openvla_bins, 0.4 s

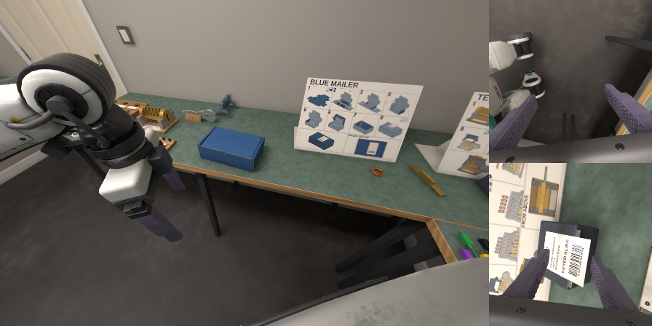R 901 105 464, 32 5 95, -19 98 2, 68. L -150 100 360, 12 69 72, -22 -69 69, 112. Base. Head -15 45. Camera 1344, 0 -71 -71

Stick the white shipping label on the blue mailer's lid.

128 128 128 127 128 128 5 128 128 128 128 128 128 223 128 128 128 128 128
